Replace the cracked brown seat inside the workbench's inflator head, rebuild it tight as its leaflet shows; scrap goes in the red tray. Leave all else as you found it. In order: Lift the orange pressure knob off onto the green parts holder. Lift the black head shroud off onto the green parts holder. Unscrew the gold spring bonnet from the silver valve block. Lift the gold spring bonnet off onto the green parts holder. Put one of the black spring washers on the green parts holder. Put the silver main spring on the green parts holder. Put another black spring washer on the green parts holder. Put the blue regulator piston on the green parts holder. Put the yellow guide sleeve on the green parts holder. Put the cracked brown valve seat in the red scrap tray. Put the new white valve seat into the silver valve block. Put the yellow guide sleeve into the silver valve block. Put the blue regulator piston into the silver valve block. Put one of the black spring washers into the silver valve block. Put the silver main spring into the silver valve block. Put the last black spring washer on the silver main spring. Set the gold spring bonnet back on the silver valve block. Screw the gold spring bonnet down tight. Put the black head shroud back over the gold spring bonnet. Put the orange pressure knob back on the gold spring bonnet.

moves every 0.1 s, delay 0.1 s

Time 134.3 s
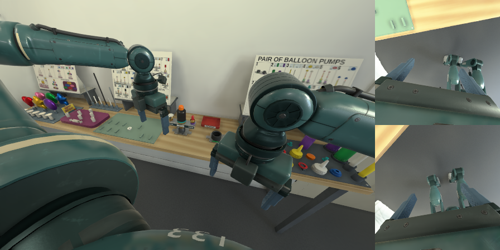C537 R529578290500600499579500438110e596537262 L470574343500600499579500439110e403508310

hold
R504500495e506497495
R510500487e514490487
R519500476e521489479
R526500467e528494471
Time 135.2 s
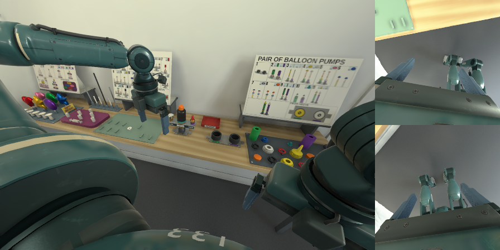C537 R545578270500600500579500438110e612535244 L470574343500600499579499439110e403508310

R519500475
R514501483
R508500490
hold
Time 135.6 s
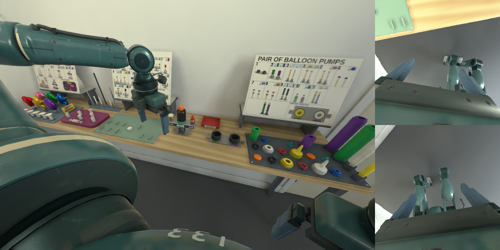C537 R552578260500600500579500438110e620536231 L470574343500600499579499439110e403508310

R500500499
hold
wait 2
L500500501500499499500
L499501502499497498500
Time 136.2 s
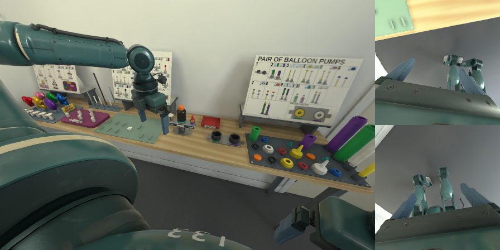C537 R553578259500600499579500438110e620536230 L470574343500600499579499439110e403507310

L499502502498496496500e492512501
L499503503498495495500e490519502
L500504504497493494500e489521502
L501505504496493493500e489525503
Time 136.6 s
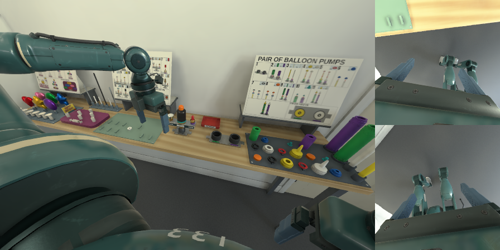C537 R553578259500600499579500438110e620536230 L470575344507600497583493445110e400512311

L504506504496493492500e489530505
L507508504495492491500e491534507
L510509504493493491500e494537510
L515510503492494491500e500538514
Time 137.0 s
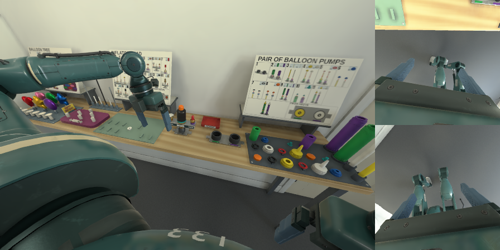C537 R553578259500600500579500438110e620536230 L472578346520598491587478456110e396525313

L521511502492495491500e504541517
L527510500492497492500e510540520
L532508498492500493500e517537524
Re500501500 L536506497492501495500e524533526
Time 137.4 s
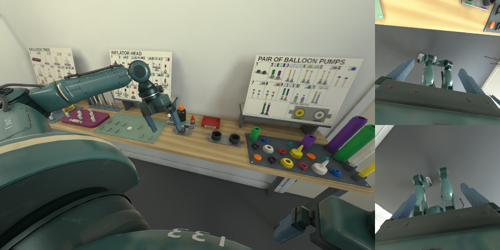C537 R553578259500600500579500438110e620536230 L482582346533592480585462464110e398542320

L541503495493503496500e530527528
L545499493495505498500e535519529
L545497490496506500500e539513528
L545494488498507502500e543507527
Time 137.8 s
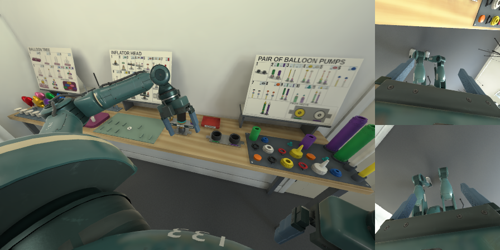C537 R553578259500600499579500438110e620537230 L500583344535589470582455463110e411554332

L543493486501507504500e546499525
L541490486503507505500e547490522
L538489486505507506500e545485518
L534488487507507507500e544480514
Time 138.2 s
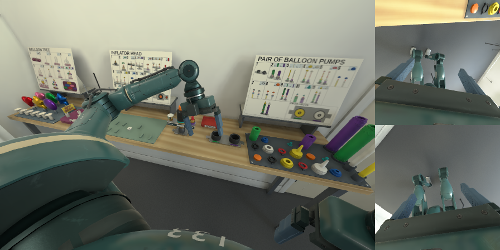C537 R553578259500600499579500438110e620537230 L519580338525591468580462454110e431554343

L530488487509506508500e543476511
L526488489510504508500e538473506
L521489491510503507500e535472502
L518489492510502506500e528475500
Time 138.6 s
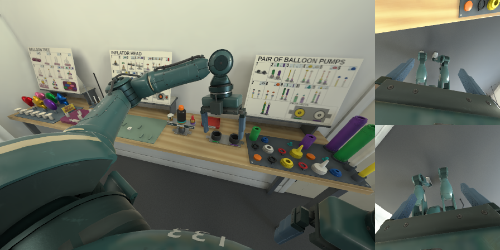C537 R553578259500600499579500438110e620536230 L531574333512597480580479443110e450543348

L514490494510502506500e526477498
L511492496509501505500e522477496
L509493497508500504500e517482496
L507494498506500503500e514485496
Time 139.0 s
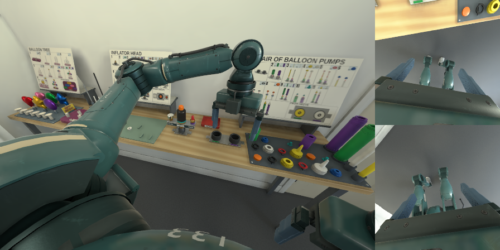C537 R553578259500600499579500438110e620536230 L537570330503600494580494440110e461533347

L504496499504500502500
L502498499502501501500
hold
L500500500500500500500
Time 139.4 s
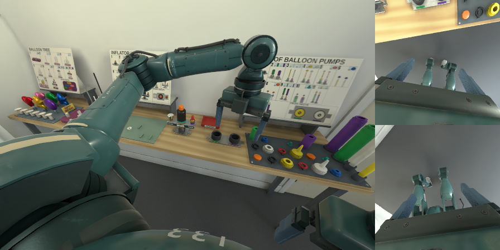C537 R553578259500600499579500438110e620537230 L538569330500600500579500439110e466529346

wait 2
B501501501
B507504508
B518510519
B529517530
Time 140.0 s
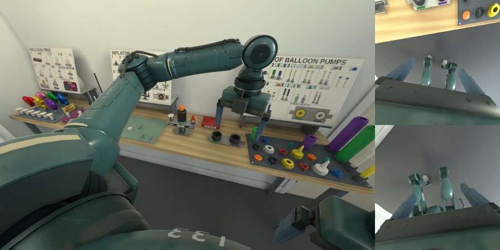C537 R553578259500600500579500438110e620537231 L538569330500600500579500439110e466529347

B539523540
B546527548
R500500501 B551531553
B553533556
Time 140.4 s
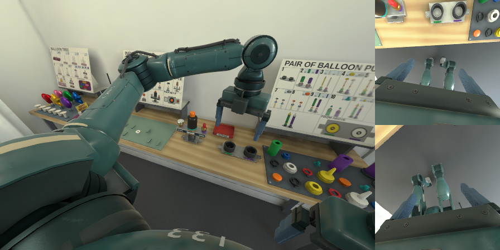C537 R553578259500600500579500438110e620537230 L538569330500600500579500439110e466529346

B554533557
B552532556
B548529551
B541525544
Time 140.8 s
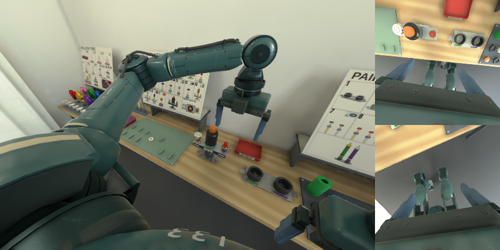C537 R553578259500600499579500438110e620537230 L538569330500600500579500439110e465529346

B533520535
B523514524
B512507513
hold
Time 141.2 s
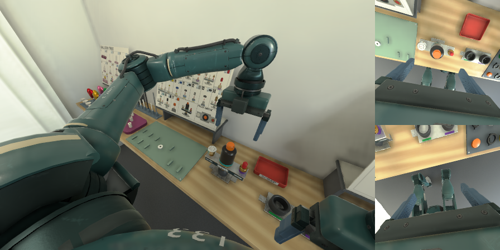C537 R553578259500600499579499438110e620537229 L538569330500600499579500439110e466529346

hold
hold
hold
hold
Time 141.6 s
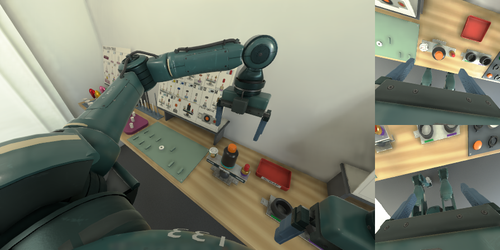C537 R553578259500600499579500438110e620537230 L538569330500600500579500439110e466529346

hold
L501507500500500500460
L502515500500501500460
L503523500500501500460
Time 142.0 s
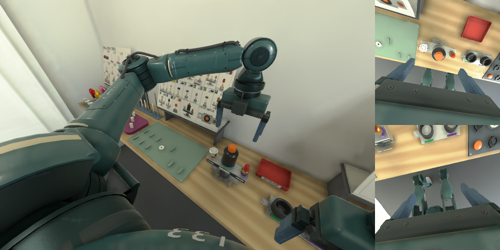C537 R553578259500600500579500438110e620537230 L539571330500600500579500439104e466529346

L504526500500501500460
L503524500500501500460
L502520501500500500460
L501519501500500500468
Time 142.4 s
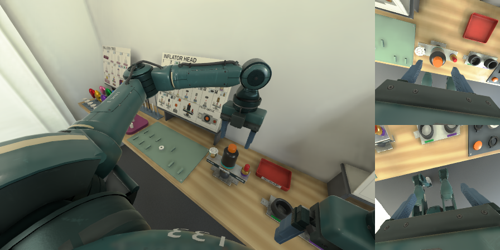C537 R553578259500600499579500438110e620537230 L540581330500600500578500438068e467534347

L501520500
L500515500
L500509500
hold
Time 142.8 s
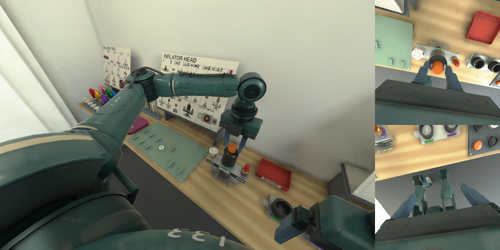C537 R553578259500600499579500438110e620537230 L540588330500600500578500438040e467538348

hold
L500500500501500500475
hold
L500500500500500500500
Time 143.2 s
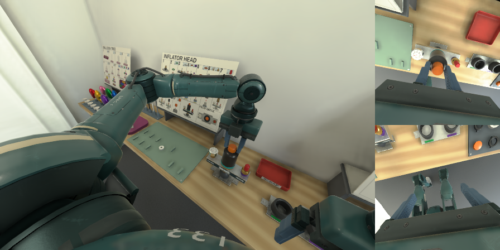C537 R553578259500600499579500438110e620537230 L540589330500600500578500438031e467538348

hold
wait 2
L500496500
L500493500
L500491500
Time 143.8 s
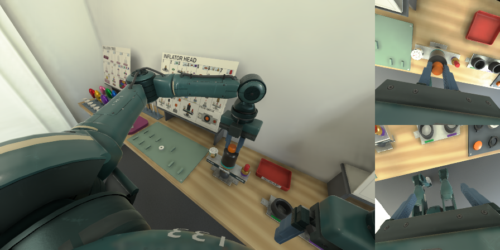C537 R553578259500600499579500438110e620537230 L540588330500600500578500438027e467538347

L500494500
L500496500
L500497500
L500497500
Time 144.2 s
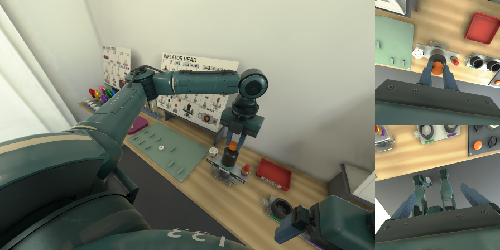C537 R553578259500600499579500438110e620537230 L540586330500600500578500438027e467537347

L500497500
L500498500
hold
hold
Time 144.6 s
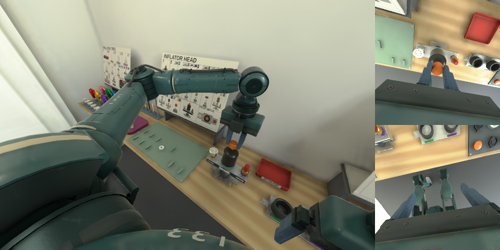C537 R553578259500600499579500438110e620537230 L540585330500600500578500438027e467537347

L493495506e492494500
L484490514
L473492523
L466498530
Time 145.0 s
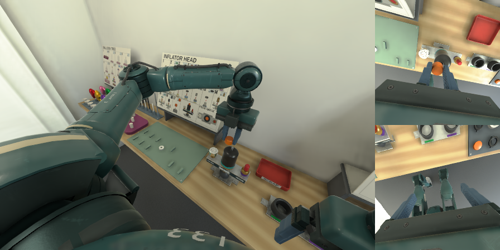C537 R553578259500600500579500438110e620537230 L536582334500600500578500438027e463535348

L462505535
L461510535
L462515534
L463520533e464507493
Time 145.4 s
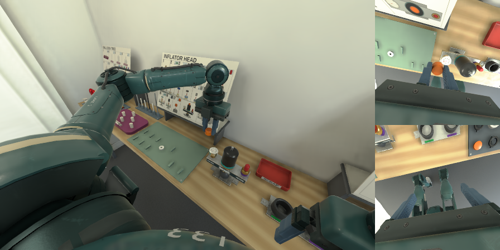C537 R553578259500600500579500438110e620537230 L520585349500600500578500438027e446538347

L465527531
L468531529
L473538525
L477543521
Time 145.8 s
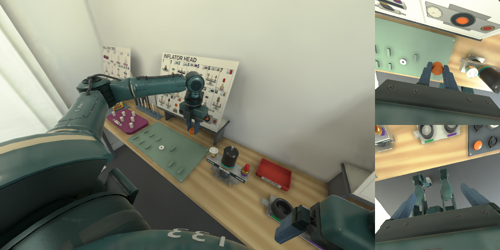C537 R553577259500600499579500438110e620536230 L505597362500600499578500438027e433542344

L482546517501500500500
L488547512
L493542507
L497535503
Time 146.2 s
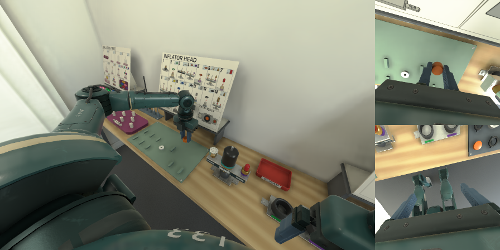C537 R553577259500600500579500438110e620536230 L498617368500600500578500437027e428549342

L499525501e503504501
L500517500
L501509500
L500505500
